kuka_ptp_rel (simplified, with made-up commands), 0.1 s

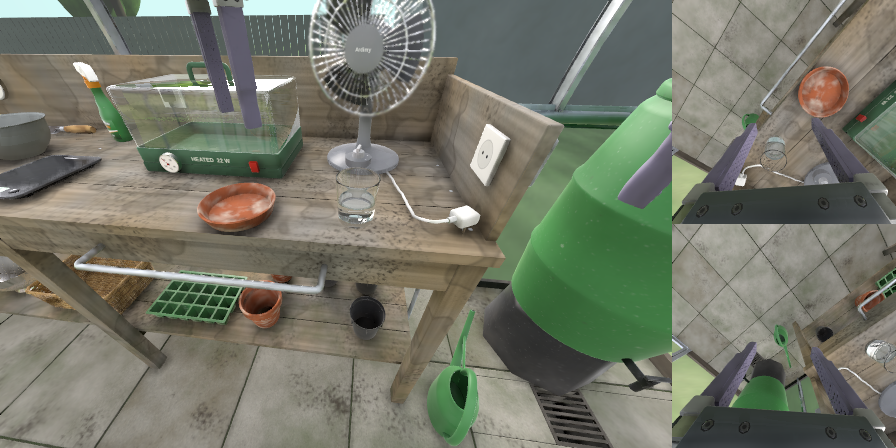R joints 88 5 -76 78 -94 103 -107, 349 5 227, 0 0 -100, 0 100 0, 80. L joints -46 87 57 114 92 -101 22, 247 382 219, 0 0 -100, 0 100 0, 80. Torso joints 669. Camera 153 67 286, 48 61 -63, 79 -62 0

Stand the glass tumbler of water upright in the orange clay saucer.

R: PTP_REL {A1 0.15, A2 -0.10, A3 0.34, A4 -0.13, A5 0.04, A6 0.37, A7 -0.02}
L: PTP_REL {A1 0.18, A2 0.08, A3 0.18, A4 -0.07, A5 0.19, A6 -0.31, A7 0.02}
SET_torso({t1 -9.9})
